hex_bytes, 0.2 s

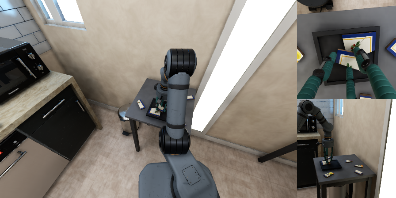R 92 663 521, -4 100 2, -95 -3 -31, 48. Base. Camera 1549, 0 74 67, 100 0 0

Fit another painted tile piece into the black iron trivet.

9B979982D7FD8095BEAB3800800800
